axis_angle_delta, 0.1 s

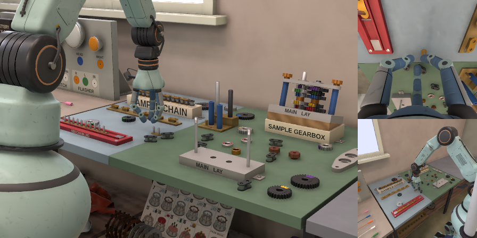R 449 117 56, 0 1 -100, 86 -52 0, 17, tips 0 -16 147, 14 8 147, -14 8 146. Base. Camera -628 -909 480, 73 62 -28, 64 -77 -1

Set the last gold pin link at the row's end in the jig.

position: 1.7 -1.7 -0.4; rotation: -0.76 0.02 0.64 0.6; gripper: 1.7; thumb: 0.0 0.0 -0.1; index: 0.0 0.0 0.0; middle: 0.0 0.0 0.0
base: 0.0 0.0 0.0
